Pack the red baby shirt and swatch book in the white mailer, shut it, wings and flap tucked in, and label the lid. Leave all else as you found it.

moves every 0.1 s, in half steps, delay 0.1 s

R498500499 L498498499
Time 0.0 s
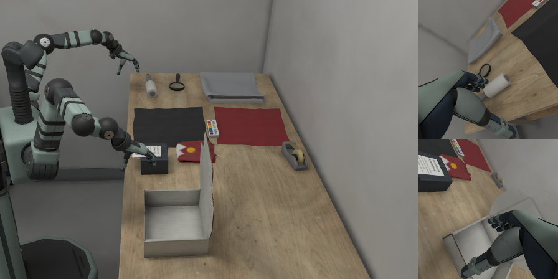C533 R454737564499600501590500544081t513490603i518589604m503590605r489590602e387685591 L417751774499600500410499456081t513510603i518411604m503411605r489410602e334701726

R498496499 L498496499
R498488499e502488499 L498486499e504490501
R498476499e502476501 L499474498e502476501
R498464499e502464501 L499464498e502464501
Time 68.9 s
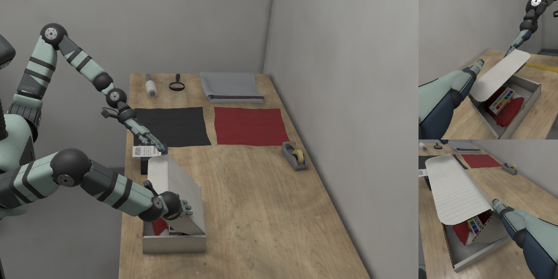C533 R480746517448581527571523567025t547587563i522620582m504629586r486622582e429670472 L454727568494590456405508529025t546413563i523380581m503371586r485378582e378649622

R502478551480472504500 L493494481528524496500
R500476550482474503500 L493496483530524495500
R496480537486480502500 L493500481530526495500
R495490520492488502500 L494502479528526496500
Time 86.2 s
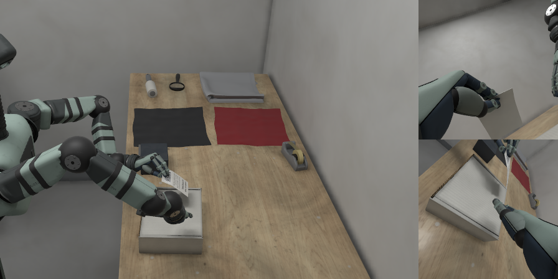C533 R488757505497599489528512595025t547587562i522620581m504628585r485622582e428668481 L480743556580537453458591499000t514467604i520459605m507459605r492464547e412725631

L514504456
hold
L498498499
hold
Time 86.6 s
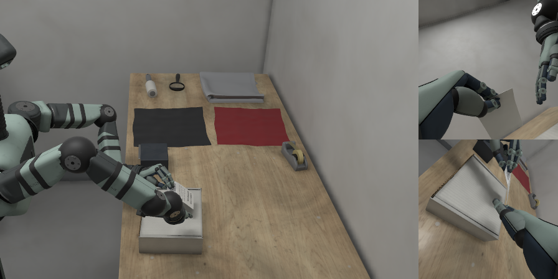C533 R488757505497599489528512595025t547587562i522620581m504628585r485622582e428668481 L483744548580537452458591499000t514467604i520459605m507459605r492464547e415727626

hold
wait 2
L498500501
hold
L498498501
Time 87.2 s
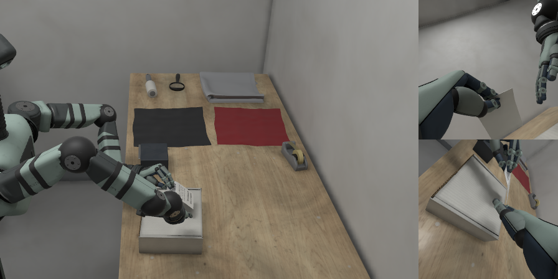C533 R488757505497599489528512595025t547587562i522620581m504628585r485622582e428668481 L483745548580537452458591499000t514467604i520459605m507459605r492464547e415727627

hold
hold
L498508499
L498518499
L498528499
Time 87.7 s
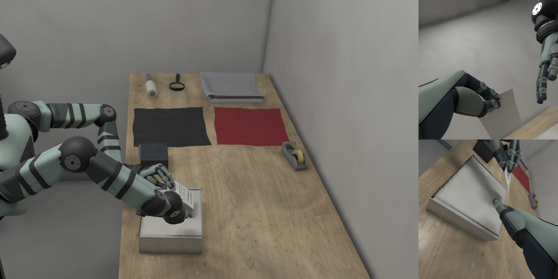C533 R488757505497599489528512595025t547587562i522620581m504628585r485622582e428668481 L483746548580537453458591499000t514467604i520459605m507459605r492464547e415728626

L496534501
L492536500501500502500
L487532500500500506500
R496502507 L485526498500502508500
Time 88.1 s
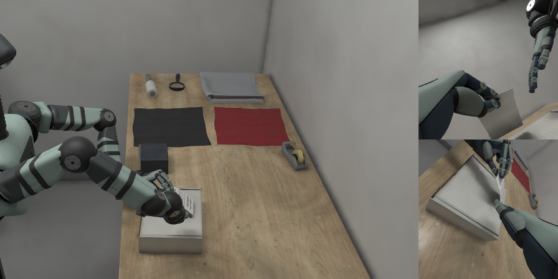C533 R488757505497599489528512595025t547587562i522620581m504628585r485622582e428668481 L482753548579538452457590499000t514467604i520459605m507459605r492464547e414732625

R495508518 L481524499499500511500
R495514535500502500500 L481524499500500513500i498504498m498506497
R495520547 L484524501500500515500
R494524552500502500500 L485520500500500515500
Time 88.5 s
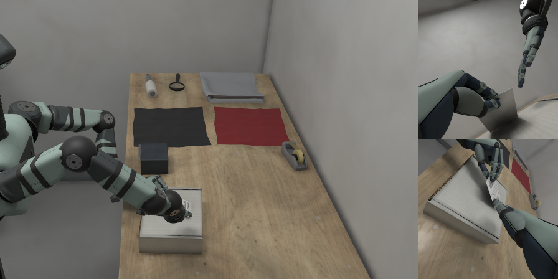C533 R488759510496599489529512595025t547587562i522620581m504628585r485622582e429670485 L479759548576544452449586499000t514467604i520458605m506459605r492464547e413733626

R492524552500502500500 L485520500500500515500
R494522552500504500500 L487516500500500515500
R494522550 L491512498500500513500
R494522545 L493510498499500511500
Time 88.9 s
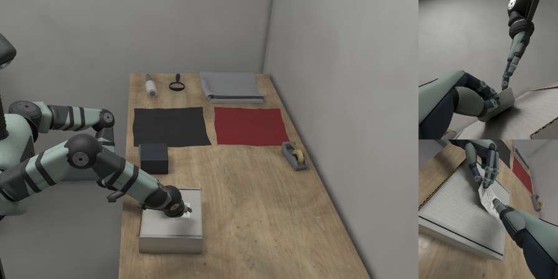C533 R487764520496599488530512595025t547587562i522620581m504628585r485622582e430672490 L477763548571551452441581499000t514467604i520458605m506459606r492464547e413732627

R494524537501502498500 L495508497500500508500
R496528522 L496502499500500506500
R496528507500500500500
R498528501
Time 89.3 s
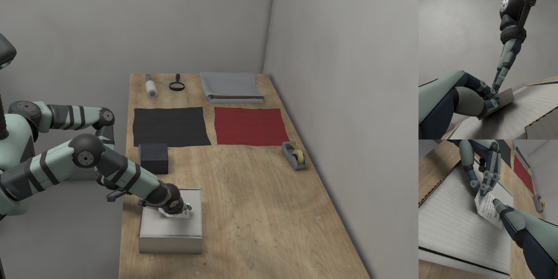C533 R487770528496599489532512594025t547587562i522620581m504628585r485622582e431676495 L476765548568556452436577498000t514467604i520458605m506459606r492464547e413731628

R498526499 L497500497t501491497i499505499m499504498
R497520497 Lt500497499i500502499m500501499
R497518497m499499502 Lt500501500i500499500m500499500
R498514499
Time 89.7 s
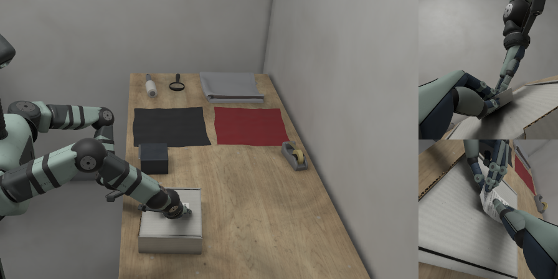C533 R487773528497599490531510594027t547587562i522621581m504632581r485622581e432678495 L476765548568556452436577498000t513467604i520458605m505458606r492464547e413731628

Lt501501500i500498500m500499500
Rm499496506 Li500498500m500499500
Rm498495506r501498502 Lt501503500i500496500m500497500
Rm498493508 L500498500t500508500i500492500m500492500r500501502
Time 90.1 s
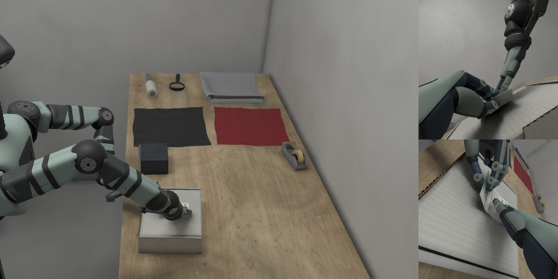C533 R487774528498600491532509594028t547587562i523621580m504633580r485623580e432679494 L476765548568556452436577498000t513469604i520456605m506456606r492464547e413731627

Rm498492510r500498502 Lt500513500i500490500m500488500r500501504
Ri500499502m498491511r500498502 Lt500514499i500491500m500489499r500501504
Rr500498502 Lt500511499i500494500r500501505
Rm498492510r500498503 Lt500508499m500498500r500501505
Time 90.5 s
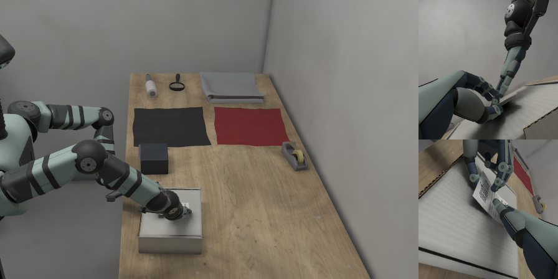C533 R487774528498600492531508595027t547587562i523621581m504632581r485622581e432679494 L476765548568556452436577498023t512481604i520445605m506445605r492465550e413731627

Rm498492510r500498503
Rm498491510r500498502 Lt501502500
Ri500499501m498491510r501499501 Lt500495501r500500501
Lt500493501
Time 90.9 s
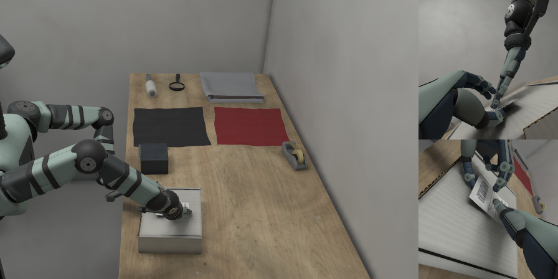C533 R487774528498600492531508595026t547587562i522620582m504632583r485621583e432679494 L475764548568556452436577498030t512486603i520444605m506444605r492466555e413731628

Ri500499500m498491510 Lt500493501
Ri500500499 L502500499
Ri500499500m498490511
hold
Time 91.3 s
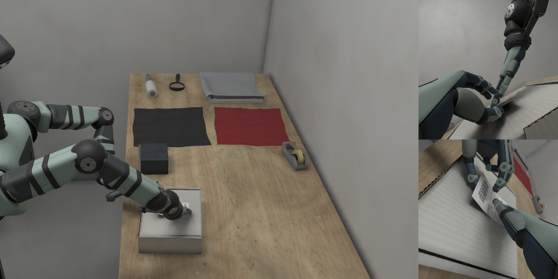C533 R487774528498600492531508595026t547587562i522620581m504632583r485621583e432679494 L476765548568556452436577498023t513479605i520443605m506444605r492466555e413731627

Ri500501500m498489511r501500500 L500500500
hold
Rm498488512
Rm498486513 L494500500
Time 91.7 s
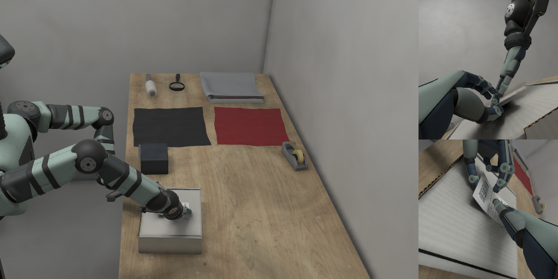C533 R487774528498600492531508595027t547587562i523621581m504631583r485621582e432679494 L476765548568556452436577498022t513478605i520443605m506444605r492466555e413731627

L483498499
Ri500499500 L470500498
L455500496
Rm499484514 L448500499e476530511
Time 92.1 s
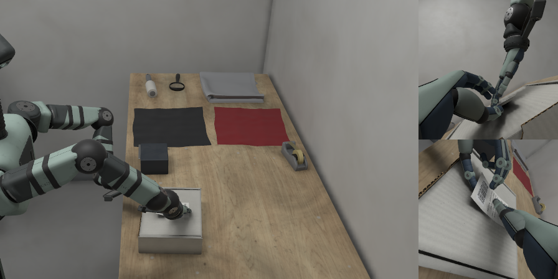C533 R487774529498600492531508595026t547587562i522621582m503630583r486621582e432679494 L473765548568556452436577498022t513478605i520443605m506444605r492466555e412732628

Rm499484515 L442502502e461542522
Rm499484515r499500500 L448506507e454546522
Rm499483515 L459512508e459540516
R493514492m499485514 L476520505e465532510
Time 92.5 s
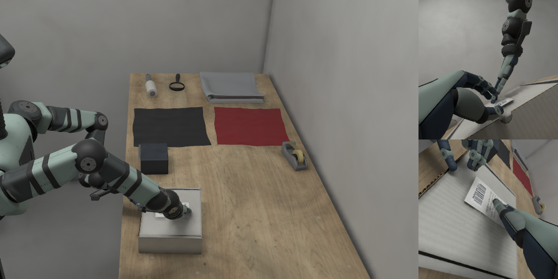C533 R487773529498600492531508595025t547587562i522620581m503630584r486621582e432679494 L461765549568556452436577498022t513478605i520443605m506444605r492466555e405740631

R493514492 L496530501e480524502
R485514490m500485514 L506528498e493514496
R474514491 L505516496e499506496
R462512490m502485515 L501506498
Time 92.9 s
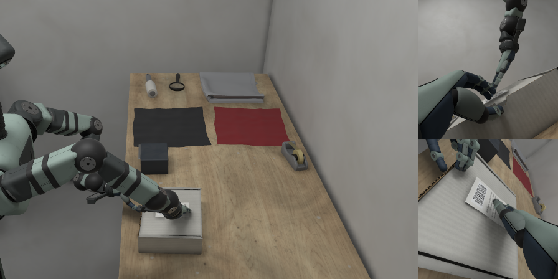C533 R486774529498600492532508595026t547587562i522620581m500630583r485622582e432677495 L459771550568556452436577498022t513478605i520443605m506444605r492466555e400745632

R454512491m503485515
R452510491m504484516r501500500
R452510491i500501500m506483516
R452512493m508484516
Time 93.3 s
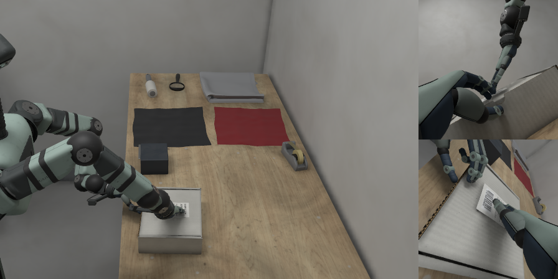C533 R480773528499600492533508594025t547587562i522620581m496630584r485622582e429673497 L459771550568556452436577498022t513478605i520443605m506444605r492466555e400745632

R452512493i500499501e490486503
R448512494i500500499m510484515e491486498
R448510494i500499501m511484515
R454506492m511484515
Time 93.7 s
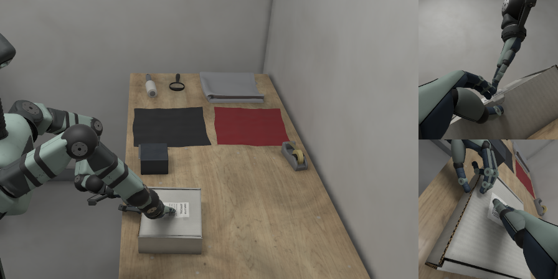C533 R471773528499600492533508594025t547587562i522621581m497629586r485622582e425668497 L459771550568556452436577498022t513478605i520443605m506444605r492466555e400745632

R458502493m511485513e490486495
R467488495m511485513e488480487
R479470492m511485512 L498496501
R489458476 L492484507
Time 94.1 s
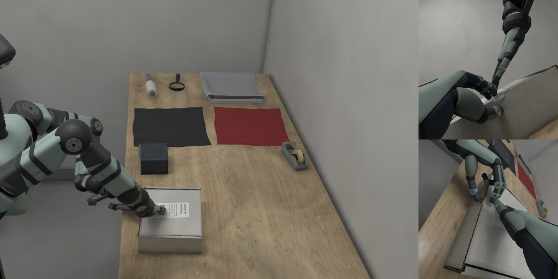C533 R465771528498600491532509594022t547587562i522620582m505623592r486622582e423664495 L459771550568556452436577498022t513478605i520443605m506444605r492466555e400746632

R494450452m503497502 L482470516
R496450428498500501500m495511492 L476460524
R495452410m494513489 L473454531
R494456400m493510491 L479450543t500503500i500496500m500496500
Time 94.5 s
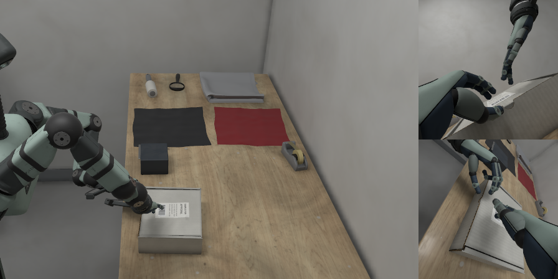C533 R463762519496599489532512594019t547587562i522620582m511616598r486622582e418657489 L457766553568556452436577498022t513478605i520443605m506444605r492466555e398742636

R495456397m496505494 L487448562t500507500i500493500m500492500
R496456399 L493446577t500510500i500490500m500490500
R494456402 L496444587t500511500i500489500m500489500
R495462418 L497444590t500511500i500489500m500489500
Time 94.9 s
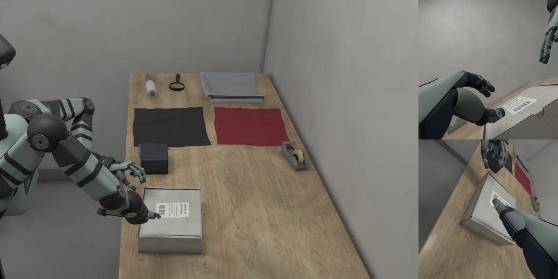C533 R463753498496599489532511594023t547587562i522620582m504624591r486622582e413651477 L454755566568556452436577498035t513484605i520437605m506436605r492466555e388730648

R496474443m500504496 L498444592t500512500i500489500m500489500
R497486468 L497450582t500512500i500489500m500489500
Rm500503496 L498462563t500512500i499491501m500489500
Rm500503496 L499478538t500511499i499492500m500489500
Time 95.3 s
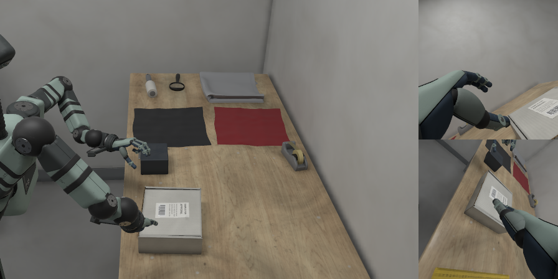C533 R462747485496599489531511594024t547587562i522620582m504627588r486622582e409649469 L454744585568556452436577498064t513499605i520422605m506423606r492466555e365715658

R499500498m500502498 L501490516t500508498i500492498m500491499
hold
Rm500502497 Lm499498500
Rm500502497
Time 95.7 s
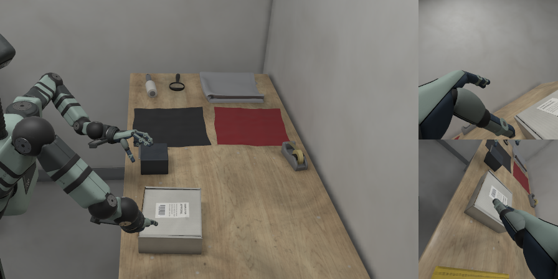C533 R462747485496599489531512594025t547587562i522620582m504628587r486622582e409649469 L454741590567556452435576498081t512510603i520414605m506411605r492466555e359713658

Rm500501499
Rm500499500
Rm500499501 L495498497
hold
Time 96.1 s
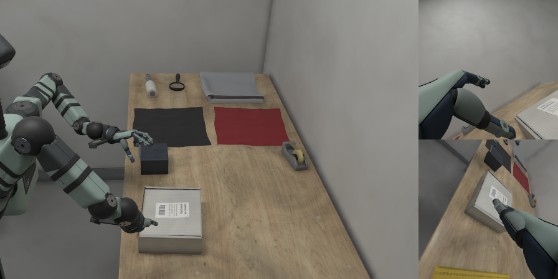C533 R462747485496599489532512594025t547587562i522620582m504629586r486622582e409649469 L454741590568556452436576498081t512511603i520414605m505410605r492466555e358713658

hold
R498500499
hold
Li500497499
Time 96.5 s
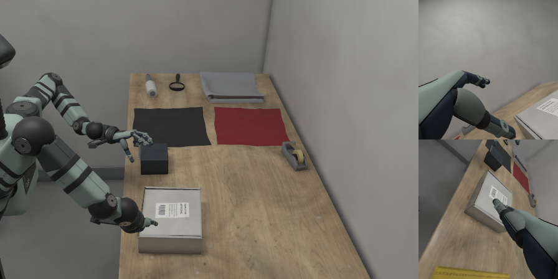C533 R462747485496599489532512594025t547587562i522620582m504629585r486622582e409649469 L454741590568556452436576498081t512511603i520414605m505410605r492466555e358713658

hold
hold
hold
hold
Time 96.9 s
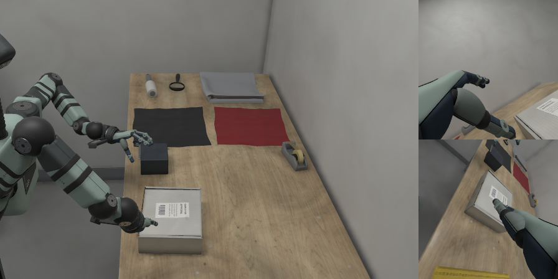C533 R462747485496599489531512594025t547587562i522620582m504629585r486622582e409649469 L454741590568556452436576498081t512511603i520412605m505410605r492466555e358713658

hold
hold
hold
hold
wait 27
done
